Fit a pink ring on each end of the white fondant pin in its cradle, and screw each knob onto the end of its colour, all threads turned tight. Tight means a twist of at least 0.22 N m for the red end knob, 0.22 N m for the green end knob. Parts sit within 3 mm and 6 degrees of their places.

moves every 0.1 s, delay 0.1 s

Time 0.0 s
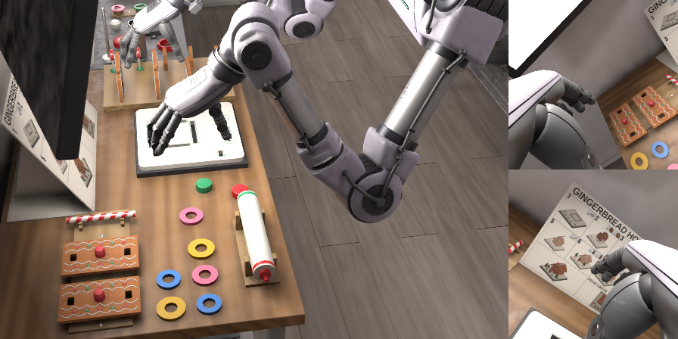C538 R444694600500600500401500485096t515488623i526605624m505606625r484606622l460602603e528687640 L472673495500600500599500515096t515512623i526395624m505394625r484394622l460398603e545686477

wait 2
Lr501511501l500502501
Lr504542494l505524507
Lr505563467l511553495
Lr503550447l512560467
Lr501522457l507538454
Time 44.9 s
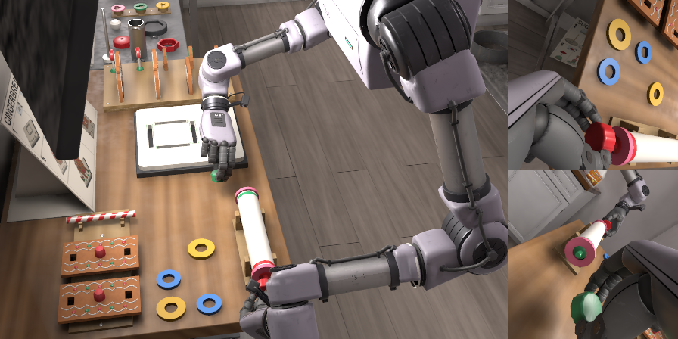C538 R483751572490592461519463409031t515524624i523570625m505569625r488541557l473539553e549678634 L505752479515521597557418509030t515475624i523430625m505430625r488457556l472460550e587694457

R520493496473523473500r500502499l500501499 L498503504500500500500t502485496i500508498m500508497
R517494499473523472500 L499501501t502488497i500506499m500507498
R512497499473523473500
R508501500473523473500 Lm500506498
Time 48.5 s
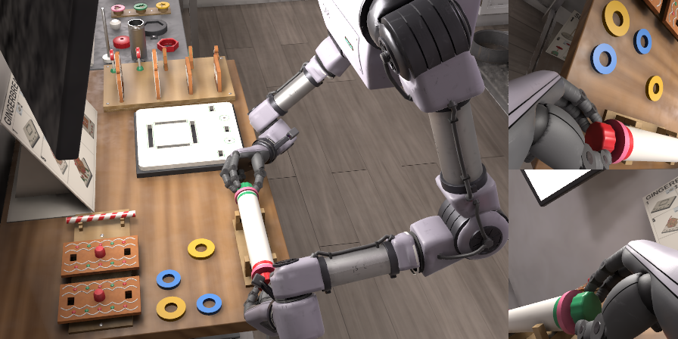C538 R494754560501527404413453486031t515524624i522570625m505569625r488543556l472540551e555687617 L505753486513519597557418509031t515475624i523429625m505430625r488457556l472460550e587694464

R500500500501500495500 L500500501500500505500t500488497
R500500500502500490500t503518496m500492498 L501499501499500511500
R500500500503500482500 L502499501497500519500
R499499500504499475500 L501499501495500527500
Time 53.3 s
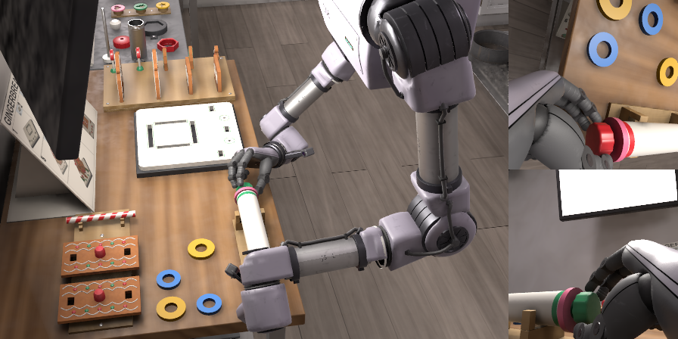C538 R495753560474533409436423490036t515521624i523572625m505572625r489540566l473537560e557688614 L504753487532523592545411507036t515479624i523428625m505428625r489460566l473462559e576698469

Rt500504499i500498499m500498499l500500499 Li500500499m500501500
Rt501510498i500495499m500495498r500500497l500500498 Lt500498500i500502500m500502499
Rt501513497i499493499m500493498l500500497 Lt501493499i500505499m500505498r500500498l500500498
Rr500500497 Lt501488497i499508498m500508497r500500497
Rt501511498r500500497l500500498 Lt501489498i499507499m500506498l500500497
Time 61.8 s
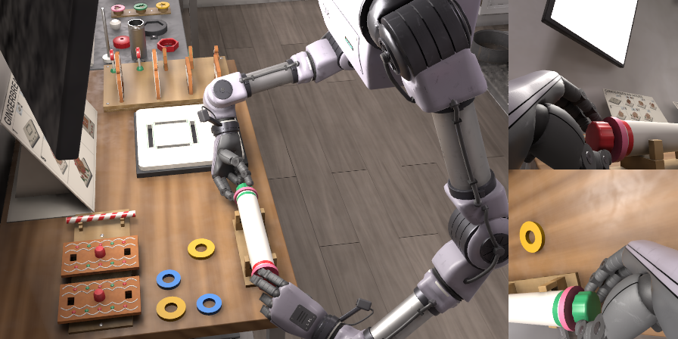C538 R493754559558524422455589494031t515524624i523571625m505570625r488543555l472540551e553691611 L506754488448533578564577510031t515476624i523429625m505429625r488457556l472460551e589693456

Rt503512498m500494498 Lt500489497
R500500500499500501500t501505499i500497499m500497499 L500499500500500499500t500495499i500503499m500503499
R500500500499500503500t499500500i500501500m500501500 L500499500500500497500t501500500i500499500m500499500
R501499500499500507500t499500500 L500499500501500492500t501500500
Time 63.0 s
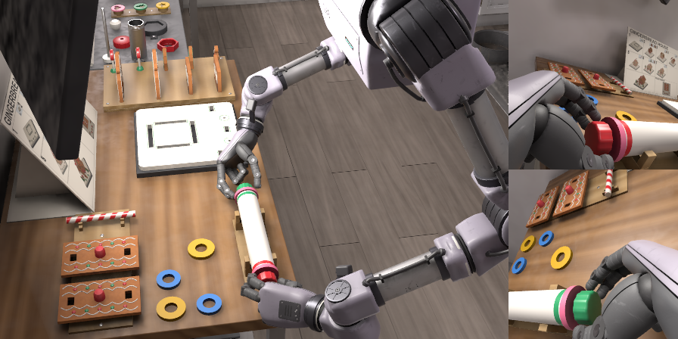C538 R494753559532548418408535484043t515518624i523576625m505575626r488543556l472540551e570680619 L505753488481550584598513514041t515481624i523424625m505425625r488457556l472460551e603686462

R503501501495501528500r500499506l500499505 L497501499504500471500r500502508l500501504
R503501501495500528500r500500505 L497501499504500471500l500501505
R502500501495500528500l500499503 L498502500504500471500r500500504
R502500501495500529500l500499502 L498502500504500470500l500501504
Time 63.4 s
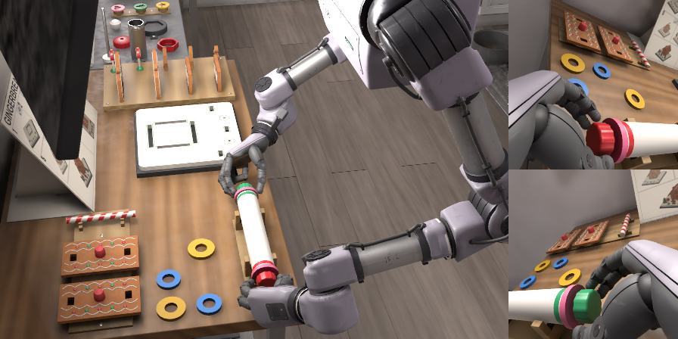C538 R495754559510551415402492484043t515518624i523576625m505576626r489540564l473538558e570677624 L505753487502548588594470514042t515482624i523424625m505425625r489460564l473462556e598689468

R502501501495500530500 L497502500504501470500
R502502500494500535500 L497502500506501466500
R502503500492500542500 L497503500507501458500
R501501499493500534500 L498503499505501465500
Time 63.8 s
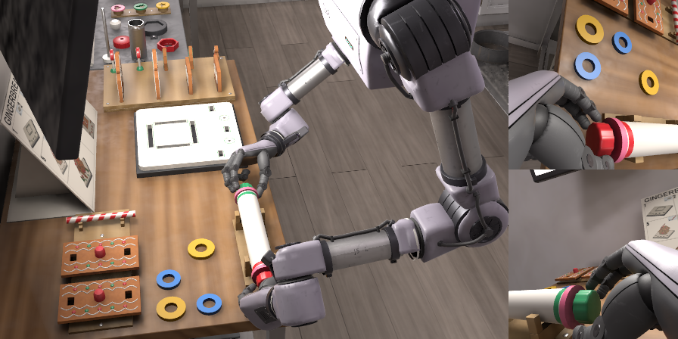C538 R495754560486545412416447486044t515518624i523576625m505576626r489540566l473537559e565682620 L504753487522536591570429511042t515482624i523424625m505425625r489460566l473463560e586695471

R500500499496500516500
R502500500499499504500 L501500501501501495500
hold
Rm500499500
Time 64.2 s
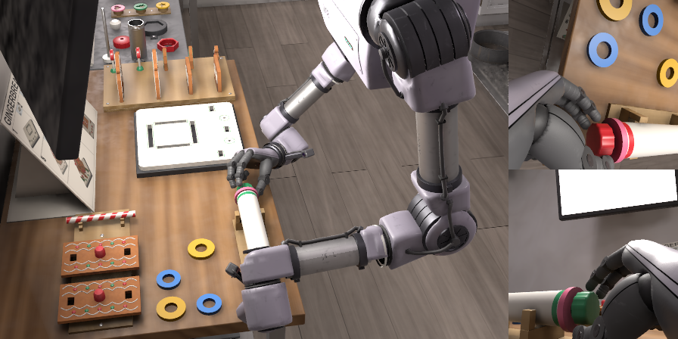C538 R495754559473533410436424490044t515518624i523576625m505576626r489540566l473537559e557688614 L504754487532524592545411508042t515482624i523424625m505425625r489460566l473463560e576698470

Rt500504500i500496500m500495500 L500500500t500496500i500504500m500503500
Rt500505500i500495500m500494500 Lt500495500i500505500m500504500
Ri500495500m500494500 Lm500504500
Rt500504500i500495500 Lt500496500i500504500m500504500
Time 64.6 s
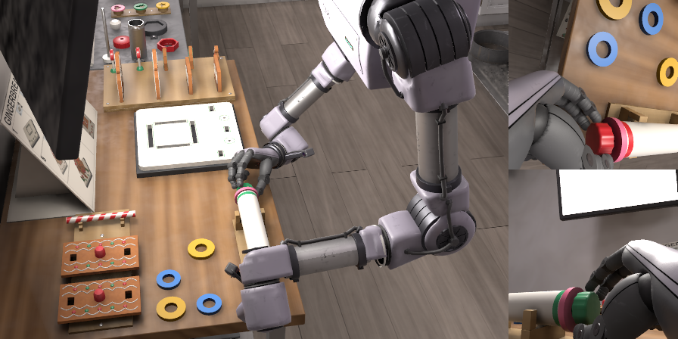C538 R495754559474533409436424490037t515521624i523573625m505572626r489540566l473537559e557688614 L504754487532523592545411507037t515479624i523427625m505427625r489460566l473463560e576698470

Rt501500500i500499500m500498499 Lt500498500i500501500m500501500
Rt500506499i500498499m500496498r500500499l500500499 Lt500493498i500503499m500503499r500499498l500500498
Rt501511498i500495499m500494498r500500497l500500497 Lt501487497i500506499m500505498r500500497
Rt501514497i500493499m500493498 Lt501487497r500500497l500500497
R499500500502500487500m500493498r500500497l500500497 L501499500498500514500t501487497i499507499m500507498r500500497
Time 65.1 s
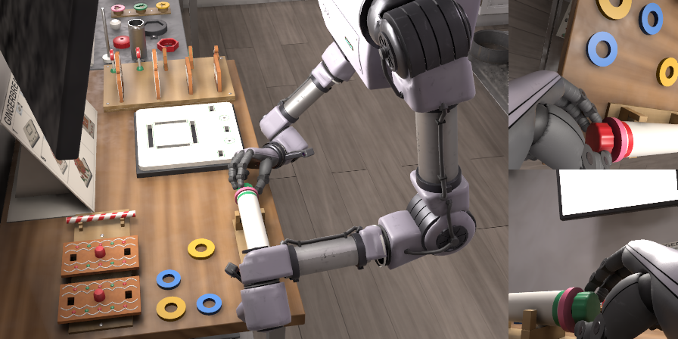C538 R495754559474533409436424490032t515523624i523570625m505570625r489540564l473537558e557688614 L504753487532523592545411507031t515476624i523430625m505429625r489460563l473463558e576698470

R498499499505499466500t501514497i499492498m500491497r500500497l500500498 L502498501495500535500t501487497r500500497l500500498
R499498499507499458500l500500498 L505498501494500542500r500500497l500500498
R498498499507501464500r500500497l500500498 L504498500494500535500t501486497r500499497l500500498
R498499499506501469500 L503498501495499531500
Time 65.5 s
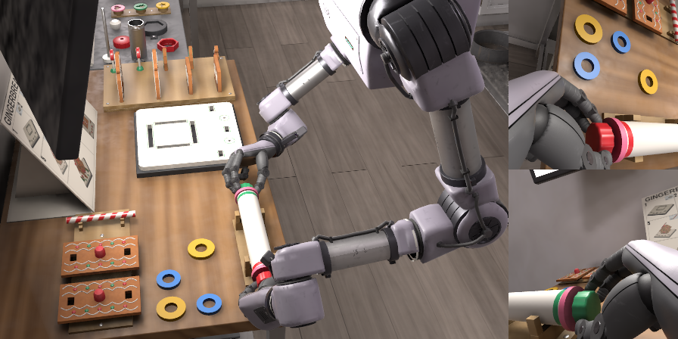C538 R494753559494547412410460485031t515524624i523571625m505570625r489540561l473537555e565682621 L504753487518541590579440511031t516476624i523430625m505430625r489460560l473463555e588694470

R499499499505501472500r500501497l500501498 L504499501496499529500t500486497r500499497l500499498
R498499499505500473500 L504500500496500528500
R497500499505500472500 L504500501496500529500
R497500499505501473500r500501499l500501499 L504500501496499528500r500499499l500499498
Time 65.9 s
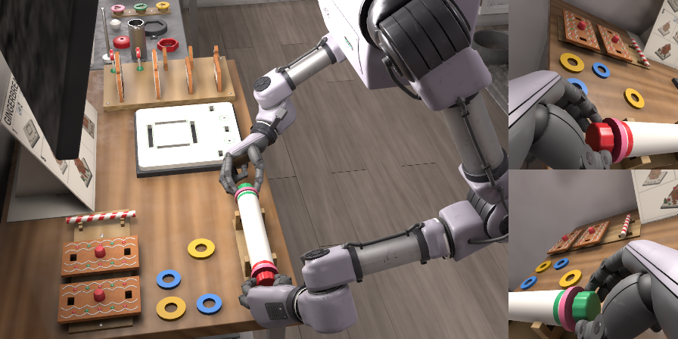C538 R494753559515551415401502483031t515524624i523570625m505569625r488541557l473538553e570677624 L505753487498550587597479514031t515476624i523430625m505430625r488459557l473462553e599689468

R497500499505500472500 L504501501496499528500
R497501499506500470500 L504502501496500530500
R497502500507500467500m500492498r500501499l500501499 L504502501495500532500
R497502500506500466500 L504503501495500534500r500499500l500499499
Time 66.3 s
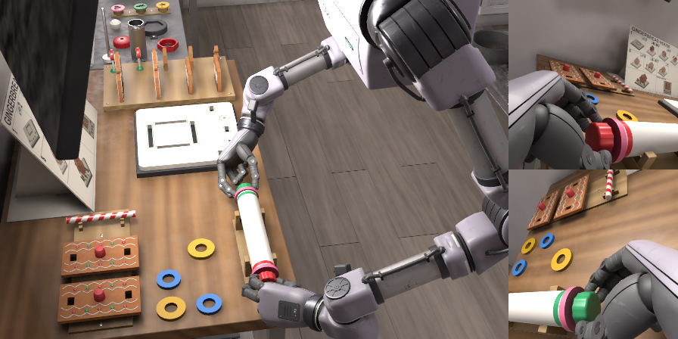C538 R494753559536546419411544486031t514524624i523570625m505569625r488542557l473539552e569681618 L505753488476550583596523514031t515476624i523430625m505430625r488458556l472461551e603686461

R497503499506499462500 L503503501495500538500
R497504499507499459500 L502504501494500541500
R498502500506499467500 L501503500495499533500
R499501500503499484500 L500501500498500516500
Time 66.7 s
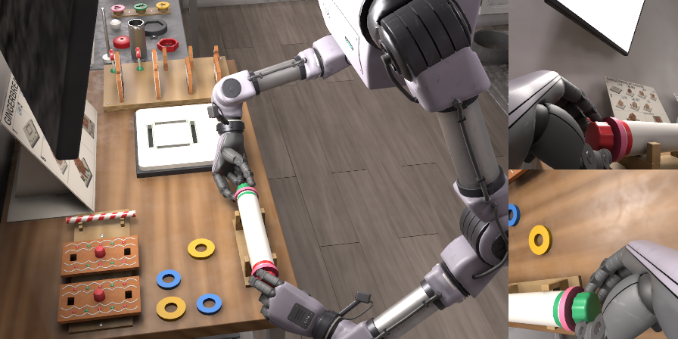C538 R493754559556527422448585492031t514523624i523570625m505569625r488543556l472540551e557689612 L506754488451536579569571511031t516475624i523429625m505429625r488457556l472460550e594691456

hold
hold
Ri500494499 Lt500489497
R500499500500500501500t501506499i500497500m500496499 L500500500501500499500t500495499i500504499m500503499
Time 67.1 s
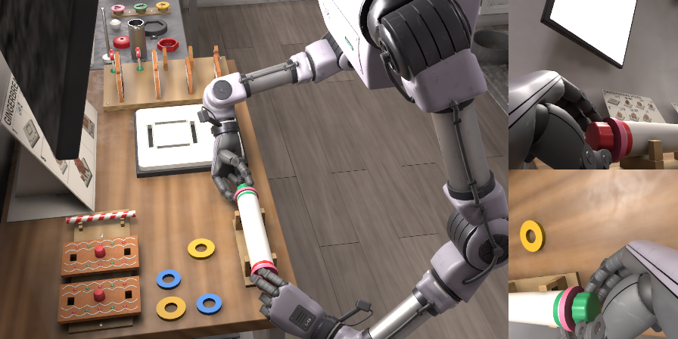C538 R493754559559523422455589493031t514523624i523570625m505569626r488543556l472540551e553691610 L506754488448533579564577510031t515475624i523429625m505429625r488457556l472460550e589693456

R501499500500500504500t500499500i500499500m500500501 L500500500501500496500t501500500i500499500m500500501
R501499500499500509500i500500499m500501500 L499500500501500490500t500501500m500499500
R502499500497500515500t500499500i500501500 L499499500502500484500i500499500m500499500
R502498500495500525500i500501500m500501499 L499499500504500475500i500499500m500499499
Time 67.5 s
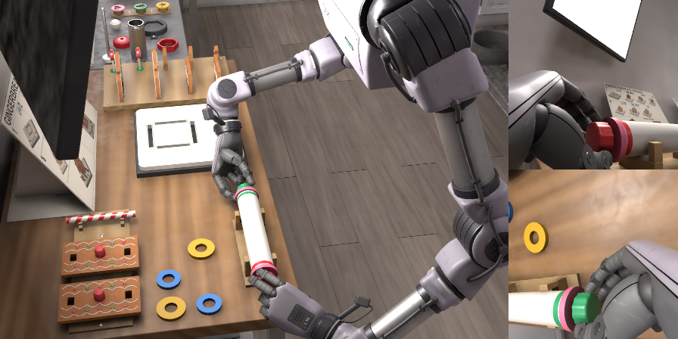C538 R493753559556528422447584492034t514522624i523571625m505570626r488543556l472540551e555690611 L506754488452537580571569511034t515477624i523428625m505428626r488457556l472460550e591692456

R503498500494500533500t500498500i500501500m500502500 L498498500505500467500t500501500i500498500m500498500
R504497500494500536500t500496500i500504500m500505500 L498498500505500464500t500504500i500496500m500496500
R503498501494501536500 L496497500505500465500m500498500
R503499501494501535500 L495498499505499466500m500499500
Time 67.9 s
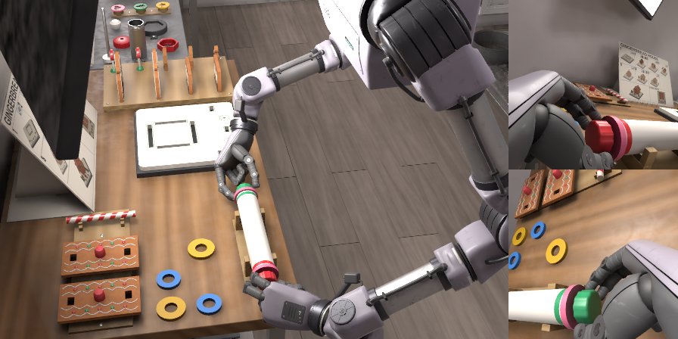C538 R494753559539544420415550486040t514519624i523575625m505574626r488543556l472540551e566684616 L506754488474549583595528513039t515479624i523425626m505425625r488457556l472460550e601687458

R504499501494501533500m500502500r500499503l500499502 L495499499504499467500r500502504l500501504
R504500501495500530500i500499500m500501500r500498506l500499504 L497500499504500470500t500501500r500501505l501502506
R503501501496500528500r500497507l500499504 L497501500504500472500i500501500r500501505l501502507
R503501501495501527500m500499499r500499506l500499505 L497501500503500471500r500501505
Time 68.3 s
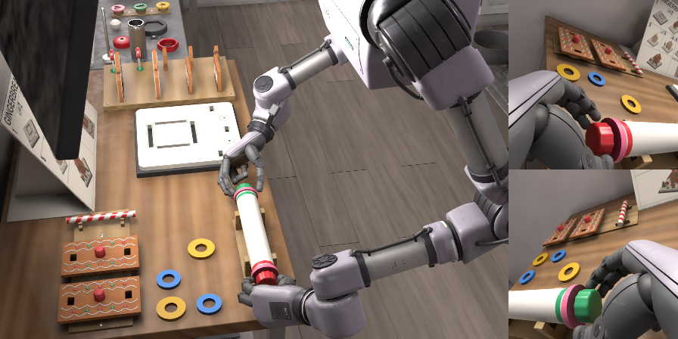C538 R494753559516552416401504483044t514518624i523576625m505577626r488541560l473539554e571678621 L505753488497549587597482514042t515481624i523423626m505425625r488458560l473462555e601688466

R503501501495500528500r500500504l500499504 L497501500503500470500r500501505l500500503
R502501501495500530500l500499503 L498502500504500470500r500501504
R501501501494500531500r500500501 L498502499505501469500r500501502l500500501
R502502501493500537500 L498503499506501463500m500499500
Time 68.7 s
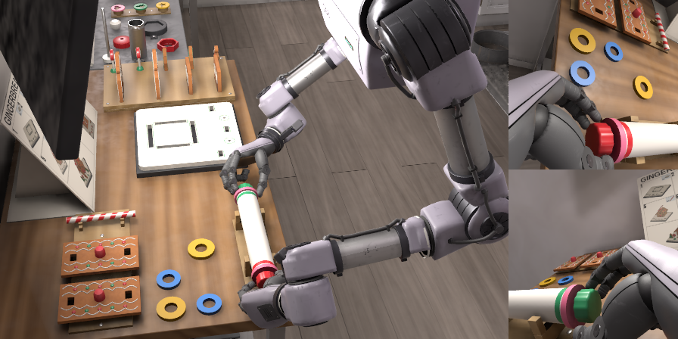C538 R495754559494548413409462485043t514518624i523575625m505575625r489540565l473538558e567679623 L505753488516542590580442513042t515482624i523424626m505425625r489459565l473462559e592692471

R502502500492500542500 L496504500507501459500
R501501499494500530500 L497502500505501470500
R500500499497499512500l500500501
R503500500499499502500r500500501
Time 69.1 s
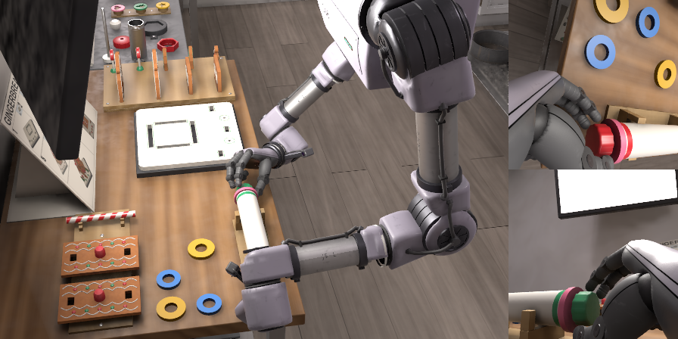C538 R494753559474533409436423490043t514518624i523575625m505576625r489540565l473537559e557688614 L504753487532523592545411507042t515482624i523424626m505424625r489460566l473462559e576698470

L502501501500501499500
R500500499i500501500 L499500500
hold
Rt501501500i500499500m500499500 Lt500499500i500502500m500501500
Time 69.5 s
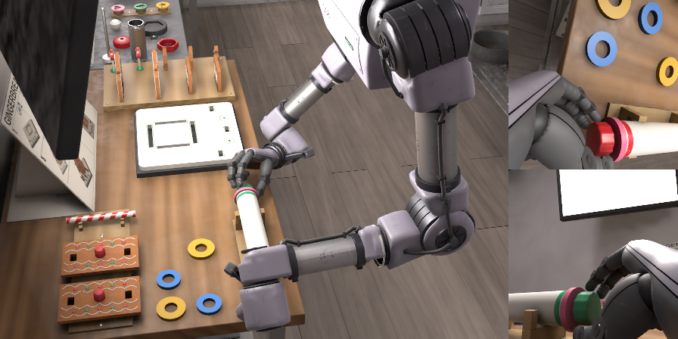C538 R495754559474533409437423491043t514518624i523576625m505575625r489540566l473537560e557689614 L504753487533523592545411507042t515482624i523424626m505424625r489460566l473462559e575698470

Rt501505500i500495500m500496500 L501500500t500496500i499505500m500505500
Li499505500
Rt500505500i500495500m500496500 Lt500496500i500505500m500505500
Rt500504500i500496500m500501500 Lt500497500i500501500m500504500
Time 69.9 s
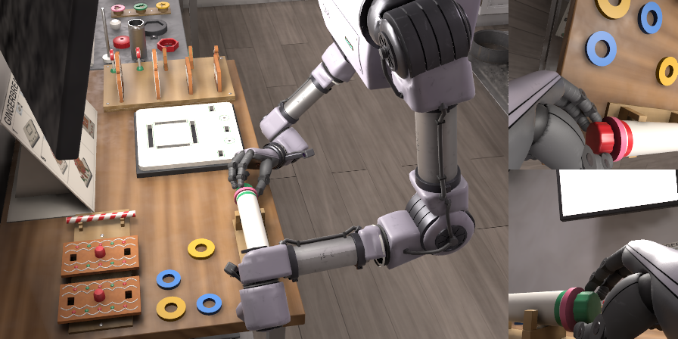C538 R495754559474533409436423490036t515522624i523572625m505573625r489540566l473537560e557689614 L504753487533523592545411507035t515478624i523428626m505428625r489460566l473462559e575698470

Rt500502500i500499500m500499500 Lt500500501m500501500
Rt500506499i500497499m500496499r500500498l500500498 Lt500496499i500504499m500502499
Rt501511497i500494498m500493498r500500497 Lt501491498i499507498m500504498r500500497l500500498
R500500500501500497500t501512497i499493498l500500497 L500500500500500503500t501486497i499509498m500507498
R498499500504499480500t501513497i499492498m500493498r500500497 L501499501497500520500r500500497l500500497
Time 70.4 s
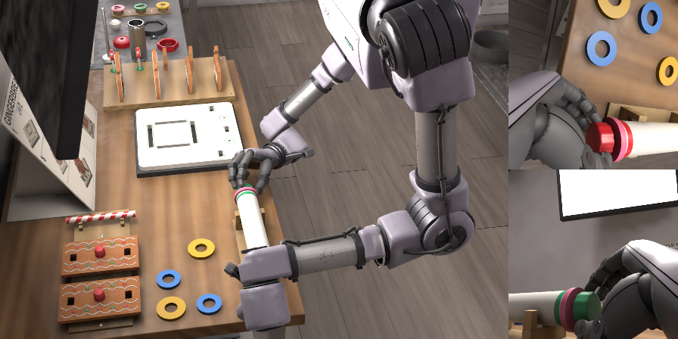C538 R495754559474533409436423490032t515524624i523571625m505572625r489540564l473537558e557689614 L504754487533523592545411507033t515477624i523429625m505429625r489460565l473462559e575698470

R498498500506499461500r500500497l500500498 L503497501494500539500r500500497
R498498500507500460500l500500498 L505497501494500540500t501486497l500500498
R498499499506501467500r500500497l500500498 L504498500495499533500r500500497l500500498
R497500499505501471500 L503498500496499530500r500499497l500500498
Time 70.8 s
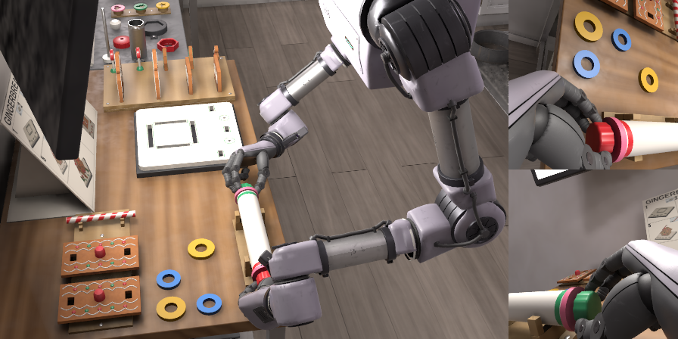C538 R495753559493546412410458485031t516525624i523571625m505571625r489540561l473537555e566681622 L505753488519540589578438511031t515477624i523430625m505431625r489460561l473462556e589694471

R498500499505501472500r500501497l500501498 L503499500496499529500
R498500499505500472500 L504499501496499529500i499508498r500499498l500499498
R497501499505500473500 L504500501496500528500
R497501499505500473500t500512497r500501498l500501498 L503500501496500527500t501487497r500499498l500499498
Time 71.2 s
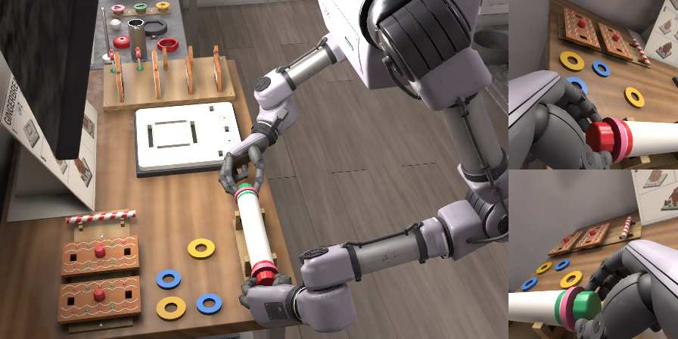C538 R494753559517550415401505484031t515525624i523570625m505571625r488541558l473538553e571678622 L505753488496550586598483514031t515477624i523430625m505430625r488459558l473462553e601688467

R497501499506500472500 L503501501496499528500
R497502500506500469500 L504501501496500530500
R497503500506500467500 L504502501495500533500r500499499l500499499
R497503500507500464500 L504502501495500536500
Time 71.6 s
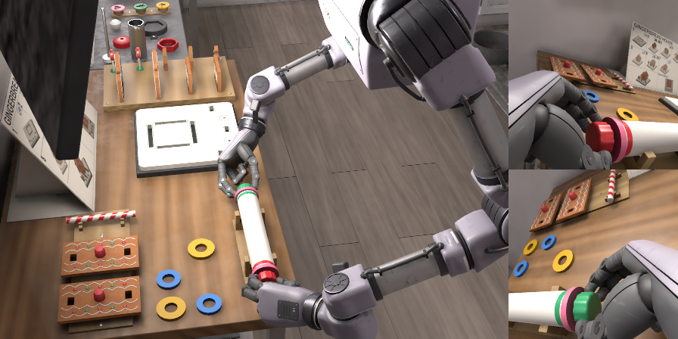C538 R494753559535546418410542485031t515524624i523570625m505571625r488542556l472539551e569681618 L505753488477550583597520514031t515476624i523430625m505430625r488458556l473461552e603686461

R498504500507500461500 L504503501495500539500
R498504500507500460500 L503503500494500540500
R499502500505499473500 L502502500496500527500
Rt502515497i500494499m500495499r500501500l500501500
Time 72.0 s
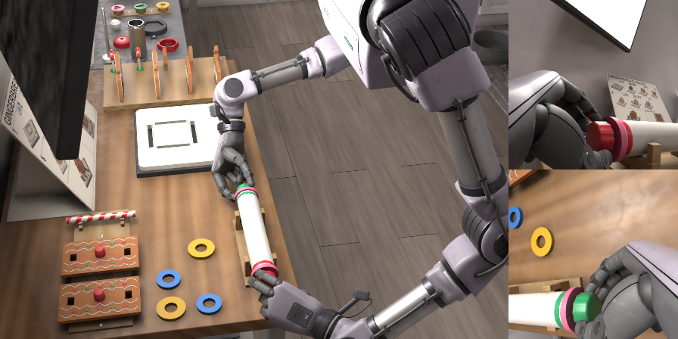C538 R493753558555528421446584492031t515524624i522569625m505570625r488542556l472539551e557690612 L506754488452537579571570511031t516476624i523429625m505430625r488457555l472460551e593691457

L501500500
hold
hold
R501501500
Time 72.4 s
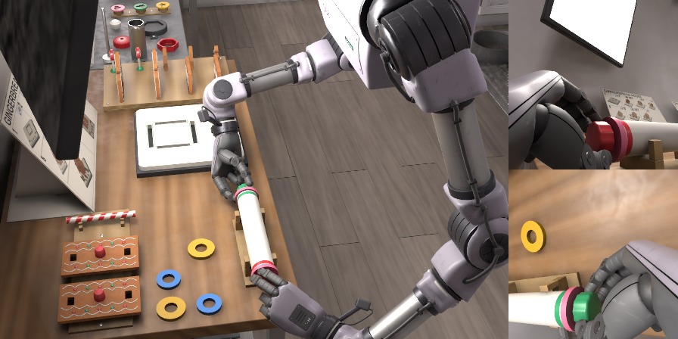C538 R493753559558524422455589493031t515524624i523570625m505571625r488543556l472540551e554691610 L506754488448533579564576510031t515476624i523429625m505430625r488457555l472460551e589693457

Rt501510498i500495499m500495499 Lt500491498i499507499m500505498
R501501500500500501500t500504500i500498500m500498500 L500500500501500499500t500497500i500502500m500502500
R501500500499500503500t499500500i500501500m500501500 L500500500501500497500t500501500i500499500m500499500
R502500500498500509500t500500499 L500499500501500491500
R502499500497500515500t500500499i500501500m500502500 L500499500502500484500i500499500m500499500
